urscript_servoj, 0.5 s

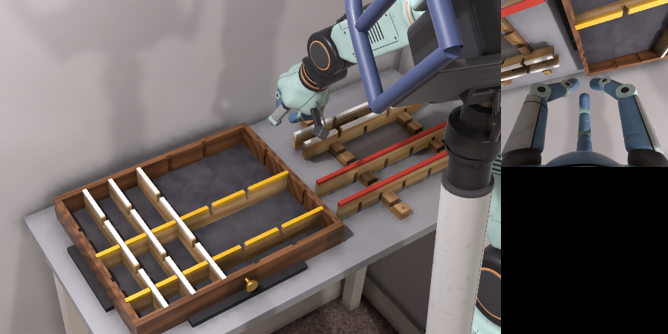R joints 0 9 116 -1 17 -43, 514 -5 174, 48 -1 -88, 64 69 34, 20, tips 0 -18 146, 15 9 146, -15 9 146. Torso joints 258. Base. Camera -369 746 1137, 57 -44 -69, -58 -81 3
servoj([0.0079, 0.1545, 2.0318, -0.0150, 0.3052, -0.7517])
rq_move(219)
set_thumb([0.000, -0.018, 0.146])
set_index([0.015, 0.009, 0.146])
set_middle([-0.015, 0.009, 0.146])
set_torso([0.258])
set_base([0.000, 0.000, 0.0000])

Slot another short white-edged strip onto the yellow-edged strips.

servoj([0.2436, 0.2659, 1.8711, 0.0862, 0.4506, -0.6850])
set_index([0.015, 0.009, 0.147])
set_middle([-0.016, 0.009, 0.146])
